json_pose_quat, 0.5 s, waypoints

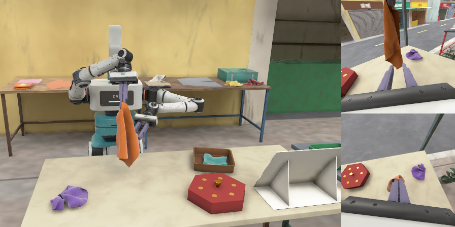R 601 -2 1195, 53 -10 -84, -33 -94 -10, 2. L 494 74 993, 80 -48 -35, -51 -86 1, 31. Base. Camera 2008 -117 1606, -93 23 -30, 23 97 4
{"right": {"position": [0.601, -0.002, 1.195], "rotation": [0.001, 0.943, -0.173, 0.283], "gripper": 0.002}, "left": {"position": [0.494, 0.074, 0.993], "rotation": [0.155, 0.791, -0.218, 0.550], "gripper": 0.031}, "base": [0.000, 0.000, 0.000]}

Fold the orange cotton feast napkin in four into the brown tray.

{"right": {"position": [0.602, -0.001, 1.195], "rotation": [-0.044, 0.904, -0.318, 0.281], "gripper": 0.000}}
